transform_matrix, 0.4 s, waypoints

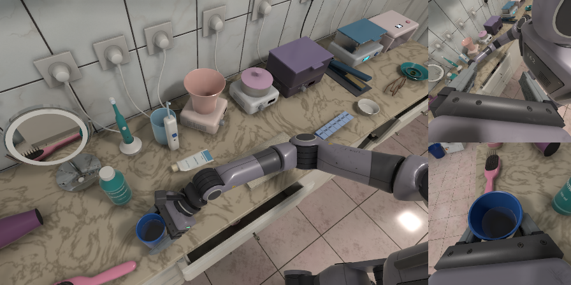R 644 -230 42, 70 43 -58, 52 -85 0, 69. L 295 58 446, -15 -84 -52, -80 41 -43, 94. Camera 507 -63 701, -3 -57 -82, -100 0 4
right matrix: 0.491 0.523 0.697 0.644 0.301 -0.852 0.427 -0.230 0.817 0.000 -0.576 0.042; gripper: 0.069
left matrix: -0.580 -0.801 -0.151 0.295 -0.350 0.412 -0.841 0.058 0.736 -0.435 -0.519 0.446; gripper: 0.094

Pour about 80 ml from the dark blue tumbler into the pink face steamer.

right matrix: 0.492 0.522 0.697 0.644 0.300 -0.853 0.428 -0.230 0.818 -0.001 -0.576 0.046; gripper: 0.064
